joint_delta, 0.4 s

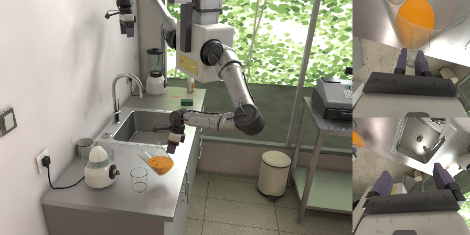R joints -10 132 35 128 135 -79 51, 330 -260 1544, 0 0 -100, 0 -100 0, 94. L joints 22 65 -63 132 38 -70 35, 318 268 1090, 21 -10 -97, -51 -86 -2, 22. Torso joints 642. Base. Camera 859 1372 1849, -41 -80 -43, -89 45 1

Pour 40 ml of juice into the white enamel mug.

R500501500500500500500500 L468579513474524592492479 B500500500
